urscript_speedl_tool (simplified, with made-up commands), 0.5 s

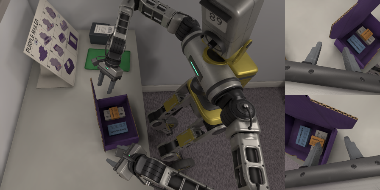R -115 756 525, -28 87 -40, -73 8 68, 57. L -42 741 210, -59 69 41, 57 0 82, 52. Base. Camera 892, 7 84 54, 100 -8 0

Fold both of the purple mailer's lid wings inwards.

right: speedl(in_tool([-0.004, 0.080, -0.038, 0.22, 0.46, -0.50]), a=5)
right: rq_move(129)
left: speedl(in_tool([0.000, 0.000, 0.000, 0.00, 0.00, 0.00]), a=5)
left: rq_move(135)
set_base([0.000, 0.000, 0.000])
